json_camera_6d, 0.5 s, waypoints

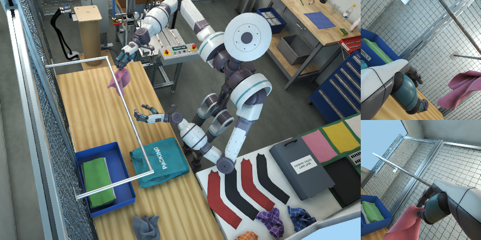R -364 -329 1594, -50 83 24, -27 12 -96, 0, tips 20 53 151, 32 73 154, 5 71 153. L -268 -72 1726, -80 -51 31, 59 -56 59, 50, tips 21 -23 153, 30 -93 154, 6 -94 155. Base. Camera 1669, 19 -54 -82
{"right": {"position": [-0.364, -0.329, 1.594], "rotation": [0.824, 0.541, -0.166, -0.270, 0.117, -0.956], "gripper": 0.000, "thumb": [0.020, 0.053, 0.151], "index": [0.032, 0.073, 0.154], "middle": [0.005, 0.071, 0.153]}, "left": {"position": [-0.268, -0.072, 1.726], "rotation": [0.131, -0.654, -0.745, 0.586, -0.555, 0.590], "gripper": 0.050, "thumb": [0.021, -0.023, 0.153], "index": [0.030, -0.093, 0.154], "middle": [0.006, -0.094, 0.155]}, "base": [0.000, 0.000, 0.000]}

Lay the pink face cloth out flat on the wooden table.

{"right": {"position": [-0.364, -0.331, 1.595], "rotation": [0.825, 0.541, -0.166, -0.269, 0.116, -0.956], "gripper": 0.000, "thumb": [0.025, 0.080, 0.139], "index": [0.029, 0.052, 0.146], "middle": [0.006, 0.063, 0.150]}, "left": {"position": [-0.320, -0.128, 1.750], "rotation": [0.252, -0.536, -0.806, 0.547, -0.608, 0.576], "gripper": 0.038, "thumb": [0.021, -0.030, 0.153], "index": [0.030, -0.086, 0.154], "middle": [0.006, -0.087, 0.155]}, "base": [0.000, 0.000, 0.000]}
